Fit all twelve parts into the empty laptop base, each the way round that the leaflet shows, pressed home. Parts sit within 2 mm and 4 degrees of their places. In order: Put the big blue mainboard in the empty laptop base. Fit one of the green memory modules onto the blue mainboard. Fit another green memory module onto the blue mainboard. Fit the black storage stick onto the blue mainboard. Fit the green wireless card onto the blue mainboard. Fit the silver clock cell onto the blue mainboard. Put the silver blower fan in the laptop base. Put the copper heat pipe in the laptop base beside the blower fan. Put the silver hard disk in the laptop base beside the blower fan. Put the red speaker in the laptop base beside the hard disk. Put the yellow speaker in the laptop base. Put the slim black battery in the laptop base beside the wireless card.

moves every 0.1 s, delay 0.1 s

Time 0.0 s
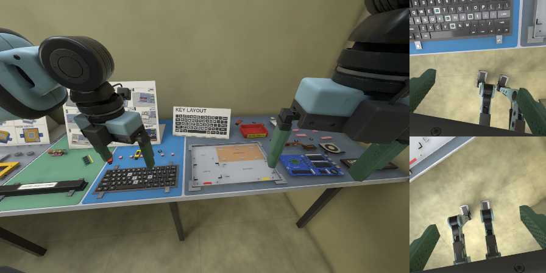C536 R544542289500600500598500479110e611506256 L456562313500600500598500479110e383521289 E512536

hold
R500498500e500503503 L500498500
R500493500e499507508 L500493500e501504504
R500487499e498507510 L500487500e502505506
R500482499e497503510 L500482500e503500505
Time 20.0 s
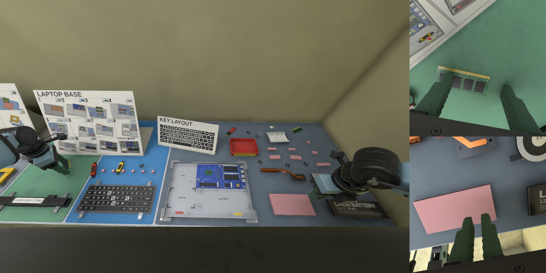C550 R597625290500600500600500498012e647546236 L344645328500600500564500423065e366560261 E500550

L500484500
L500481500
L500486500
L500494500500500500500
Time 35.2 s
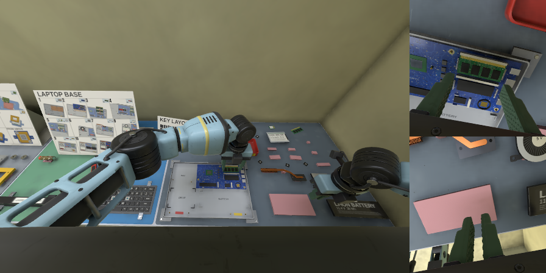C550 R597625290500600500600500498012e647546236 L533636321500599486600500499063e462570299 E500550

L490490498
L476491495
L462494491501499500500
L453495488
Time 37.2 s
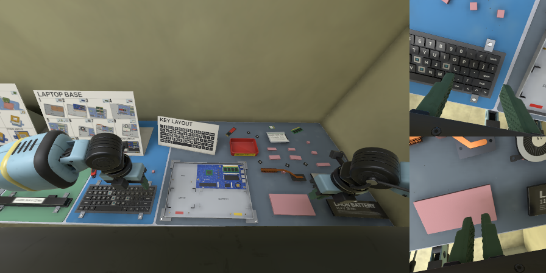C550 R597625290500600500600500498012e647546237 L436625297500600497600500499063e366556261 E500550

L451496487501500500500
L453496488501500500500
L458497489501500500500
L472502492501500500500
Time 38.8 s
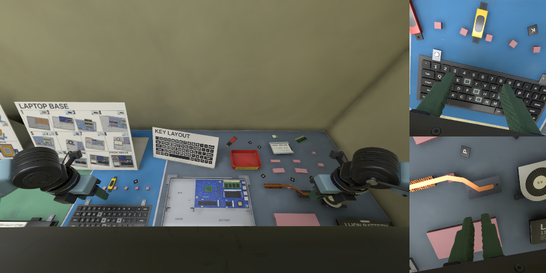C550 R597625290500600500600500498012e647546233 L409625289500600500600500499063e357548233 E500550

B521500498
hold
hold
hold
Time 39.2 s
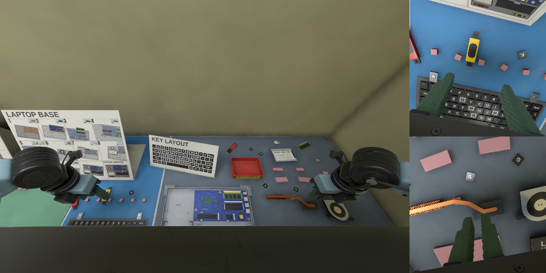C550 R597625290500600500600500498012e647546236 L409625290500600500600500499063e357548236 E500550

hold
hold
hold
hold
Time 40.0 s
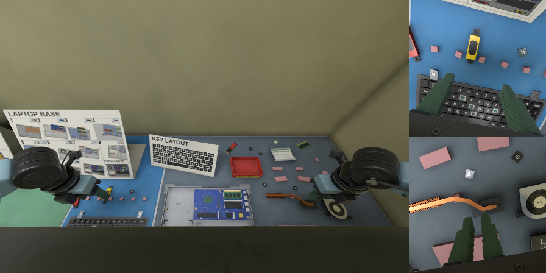C550 R597625290500600500600500498012e647546237 L409625290500600500600500499063e357548237 E500550

R512503524500511500500
R516503534500516500500
R519504540500518500500
R521505543500520500500
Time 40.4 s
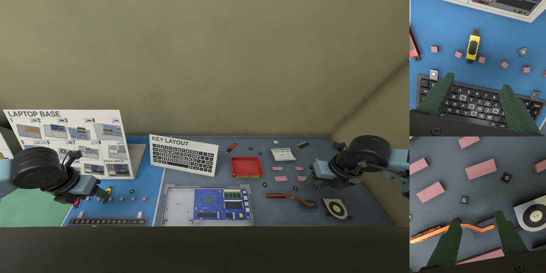C550 R604627305500600500597500475046e646548244 L409625290500600500600500499063e357548237 E500550

R522505544500521500500
R522504544501520500500
R521505544501520500500e489503528
R521505544500520500500e486503532
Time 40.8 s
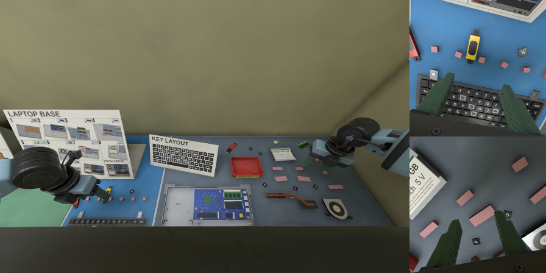C550 R612629322499600500586501449046e643550253 L409625290500600500600500499063e357548237 E500550

R522504544500520499500
R522505543500520499500
R522505544501521499500
R521505543501520499500
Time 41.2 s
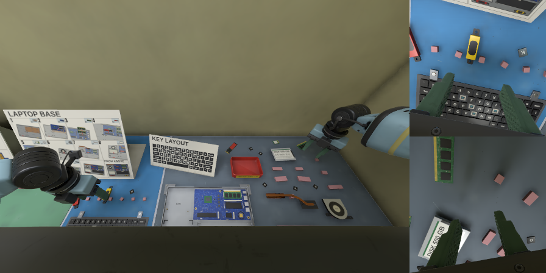C550 R622631342499600499566500425046e636552267 L409625290500600500600500499063e357548237 E500550

R519506538501517500500
R517507533500515500500
R512509523500511499500
R505512511500505499500
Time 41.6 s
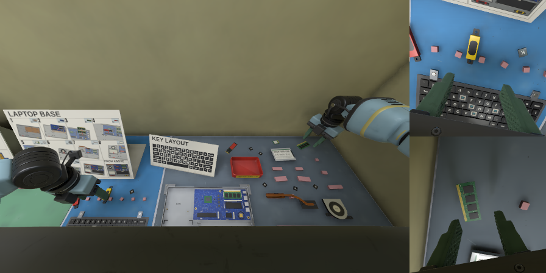C550 R629634358498600500545500411046e623557282 L409625290500600500600500499063e357548237 E500550

R502510504501502499500
R501505501
hold
hold
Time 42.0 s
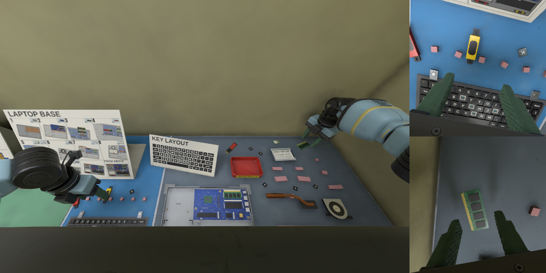C550 R630637359499600500542501409046e618560286 L409625290500600500600500499063e357548237 E500550

R500501500500500500475
R500505500
R500510501
R500513501
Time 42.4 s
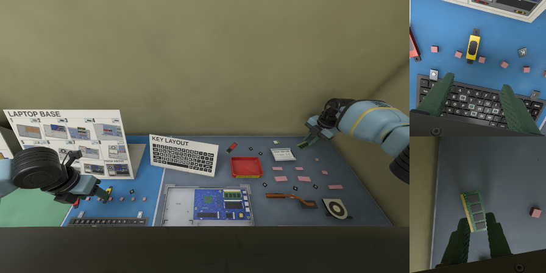C550 R630639359499600500542501409021e617560287 L409625290500600500600500499063e357548237 E500550

R500513500499500500500
R500512500
R500509500
R500506500
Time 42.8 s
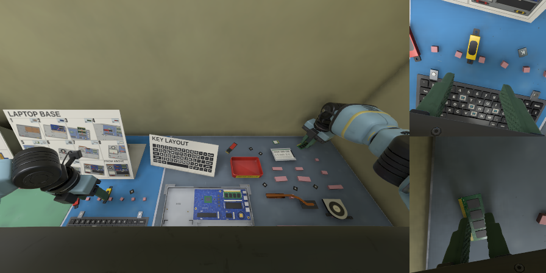C550 R630644360499600499542500409021e613564289 L409625290500600500600500499063e357548237 E500550

R501505500
hold
hold
hold
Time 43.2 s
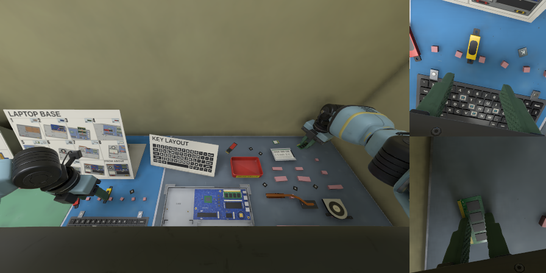C550 R630645360499600500542500409020e612565290 L409625290500600500600500499063e357548237 E500550

R500502500500500500493
hold
hold
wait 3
R499495499
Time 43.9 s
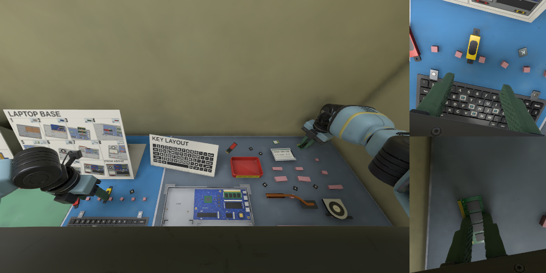C550 R630645360499600500542500409016e612565290 L409625290500600500600500499063e357548237 E500550

R498487498
R493475495
R486468490500501500500
R476476482500503500500
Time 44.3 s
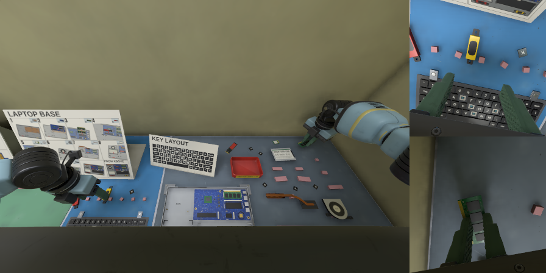C550 R628637358500600500541500409016e618561286 L409625290500600500600500499063e356548237 E500550

R467490475500504500500
R461498472500504501500e520490480
R458500471500505501500
R458500470499506500500
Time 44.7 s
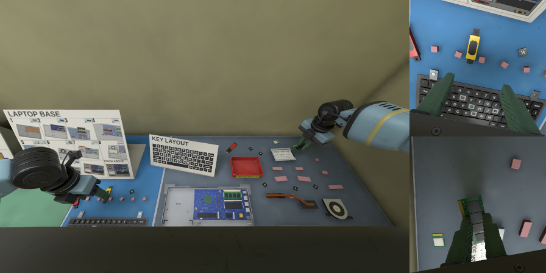C550 R611633345500600501535501406016e631553274 L409625290500600500600500499063e356548237 E500550

R458500469499505500500
R457500470500505501500
R458500470500505501500
R458500470499505500500
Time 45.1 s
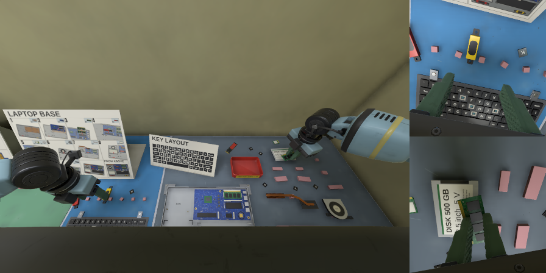C550 R594632334500600501528501404016e633553271 L409625290500600500600500499063e357548237 E500550

R458501470499505500500
R458501470500505501500e496501505
R458500470500506501500
R458499470500506500500
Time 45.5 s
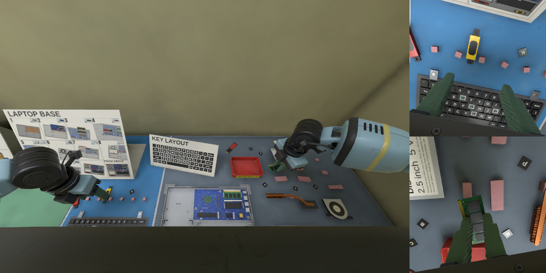C550 R576633320500600500521500402016e633554272 L409625290500600500600500499063e357548237 E500550

R458500470499505500500
R458500470499505500500
R458500470500505500500
R458500470500505500500e479509520
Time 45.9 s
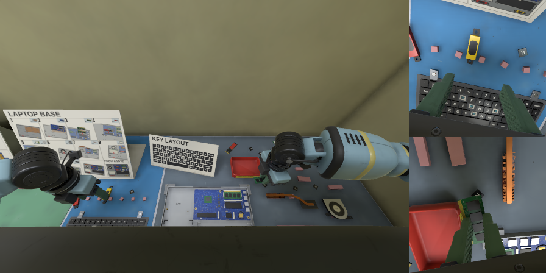C550 R557633306500600500513500401016e628557277 L409625290500600500600500499063e357548237 E500550

R458500470500505501500e475511521
R458500470500505501500e471512522
R460501471499505500500e468515522
R466506476499505500500
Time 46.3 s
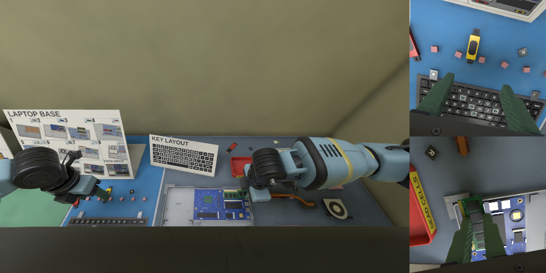C550 R539632293500600500505500400016e617562287 L409625290500600500600500499063e357548237 E500550

R474515481500504500500
R485518488
R493517495
R498512499
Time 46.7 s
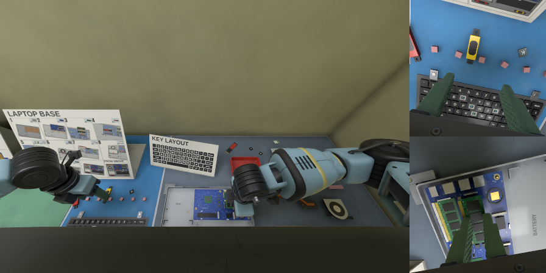C550 R529638286500600500500500400016e606570292 L409625290500600500600500499063e357548237 E500550

R500505500
hold
hold
R501502500
R501505500
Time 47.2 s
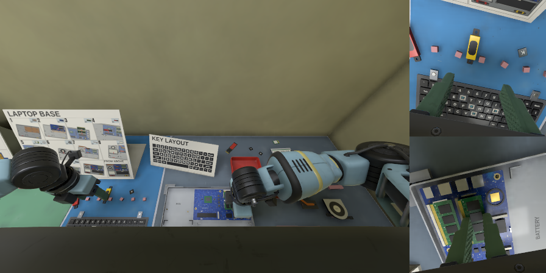C550 R529640286500600500500500400016e605571291 L409625290500600500600500499063e357548237 E500550

R501505500500501500500
R500503500
R500502500
hold
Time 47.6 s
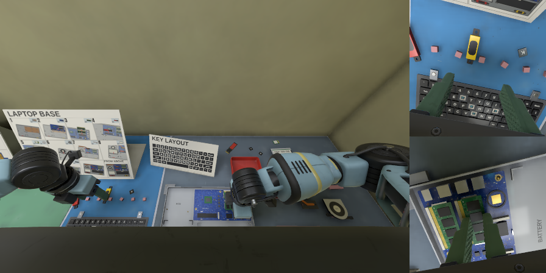C550 R529642286500600500500500400016e605572291 L409625290500600500600500499063e357548237 E500550

hold
R500501500500500500504
hold
R500499500
R500496500
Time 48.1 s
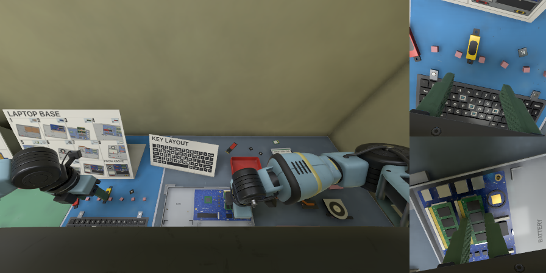C550 R529642286500600500500500400020e605572291 L409625290500600500600500499063e357548237 E500550

R500495500
R500497500
hold
hold
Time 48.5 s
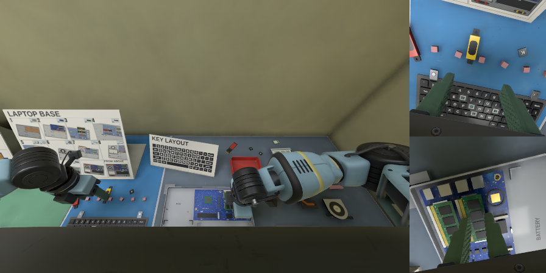C550 R529641286500600500499500400020e605572291 L409625290500600500600500499063e357548237 E500550

R500500500500500500492
hold
hold
hold
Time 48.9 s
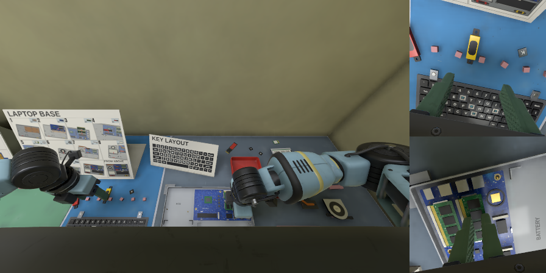C550 R529641286500600500499500400012e605572291 L409625290500600500600500499063e357548237 E500550

hold
R500502499
R500505499
R500507500
R500508500
R500512500
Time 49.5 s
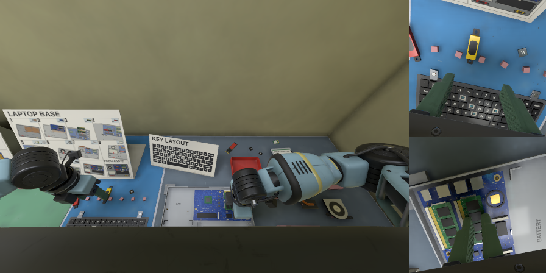C550 R529642286500600500500500400012e605572291 L409625290500600500600500499063e357548237 E500550

R501514500
R501515500
R501514500499500500500
R501510500
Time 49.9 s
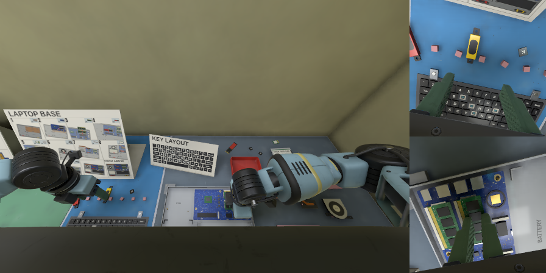C550 R529642286500600501500501400012e605573291 L409625290500600500600500499063e357548237 E500550

R501504500
R501497500
R501489500
R500483500e501488503
